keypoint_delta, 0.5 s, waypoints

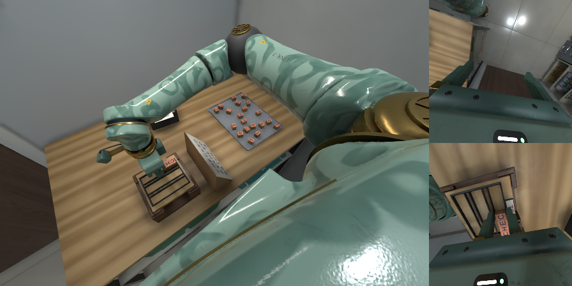R -174 463 216, 0 100 -1, -58 1 82, 26. L -520 211 -171, 0 100 0, -76 0 -65, 110. Base. Head -40 56. Camera 558, 0 83 56, 100 0 0

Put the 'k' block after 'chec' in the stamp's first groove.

R520468513503500495497500503 L500500500 B500500500
